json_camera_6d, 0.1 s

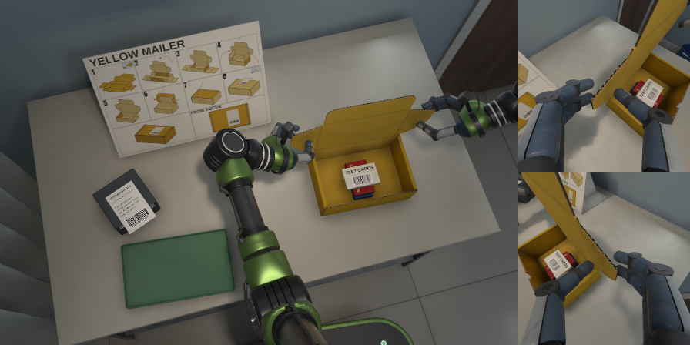R 403 -135 1285, -71 -13 69, 44 -84 30, 28, tips 0 -23 145, 12 22 146, -12 22 147. L 97 -80 1260, 50 -36 79, 77 61 -21, 28, tips 0 23 145, 12 -22 147, -12 -21 146. Base. Camera 2144, 1 -33 -94
{"right": {"position": [0.403, -0.135, 1.285], "rotation": [-0.544, -0.523, -0.656, 0.444, -0.843, 0.304], "gripper": 0.028, "thumb": [0.000, -0.023, 0.145], "index": [0.012, 0.022, 0.146], "middle": [-0.012, 0.022, 0.147]}, "left": {"position": [0.097, -0.080, 1.260], "rotation": [0.404, -0.708, -0.579, 0.765, 0.608, -0.210], "gripper": 0.028, "thumb": [0.000, 0.023, 0.145], "index": [0.012, -0.022, 0.147], "middle": [-0.012, -0.021, 0.146]}, "base": [0.000, 0.000, 0.000]}

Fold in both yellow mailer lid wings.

{"right": {"position": [0.403, -0.135, 1.285], "rotation": [-0.544, -0.523, -0.656, 0.444, -0.843, 0.304], "gripper": 0.019, "thumb": [0.000, -0.018, 0.145], "index": [0.012, 0.018, 0.146], "middle": [-0.012, 0.016, 0.146]}, "left": {"position": [0.097, -0.081, 1.260], "rotation": [0.404, -0.709, -0.578, 0.765, 0.608, -0.210], "gripper": 0.020, "thumb": [0.000, 0.019, 0.145], "index": [0.012, -0.017, 0.147], "middle": [-0.012, -0.017, 0.146]}, "base": [0.000, 0.000, 0.000]}
